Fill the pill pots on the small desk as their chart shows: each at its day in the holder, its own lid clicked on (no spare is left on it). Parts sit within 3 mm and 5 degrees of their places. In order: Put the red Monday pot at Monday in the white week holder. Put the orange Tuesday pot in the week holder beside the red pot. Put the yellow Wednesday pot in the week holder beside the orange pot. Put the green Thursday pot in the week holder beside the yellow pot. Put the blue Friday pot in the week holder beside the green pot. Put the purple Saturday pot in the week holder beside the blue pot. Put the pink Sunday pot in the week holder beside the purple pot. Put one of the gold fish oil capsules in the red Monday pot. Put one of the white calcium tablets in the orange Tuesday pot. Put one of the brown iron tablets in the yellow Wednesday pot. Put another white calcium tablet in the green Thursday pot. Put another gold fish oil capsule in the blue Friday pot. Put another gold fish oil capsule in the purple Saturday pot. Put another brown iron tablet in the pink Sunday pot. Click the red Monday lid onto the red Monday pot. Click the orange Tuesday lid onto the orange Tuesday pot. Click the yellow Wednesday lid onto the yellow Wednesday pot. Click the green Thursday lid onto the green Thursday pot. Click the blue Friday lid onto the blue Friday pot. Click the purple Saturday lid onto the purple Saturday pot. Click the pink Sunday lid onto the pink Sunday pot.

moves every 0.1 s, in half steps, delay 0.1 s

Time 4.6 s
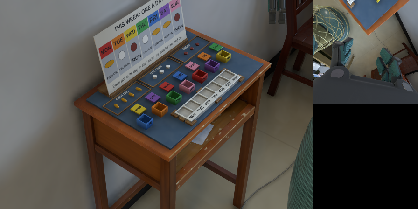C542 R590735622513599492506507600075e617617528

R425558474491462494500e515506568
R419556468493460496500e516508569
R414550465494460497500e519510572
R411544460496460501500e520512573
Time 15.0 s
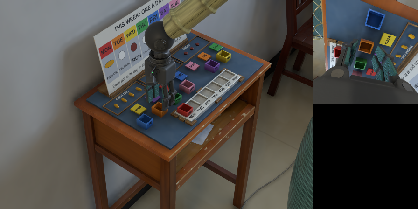C542 R497768556500600500422500563050e593636558

R500518497
R501504499
hold
R500500500500500500484
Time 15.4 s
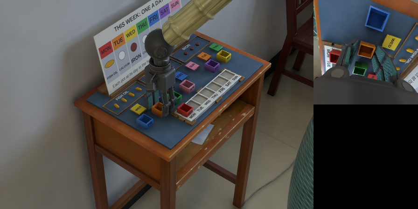C542 R497773556500600500422500563050e590638558

hold
hold
hold
R500500500500500500492
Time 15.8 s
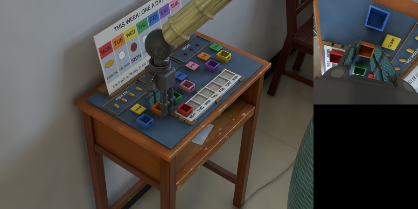C542 R497773556500600500422500563039e590638558

hold
hold
R500480500
R503462500
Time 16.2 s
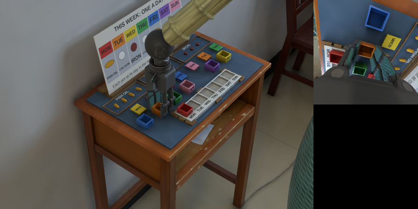C542 R498773556500600500422500563039e591637558

R514458503
R531468505
R555476512
R576482514
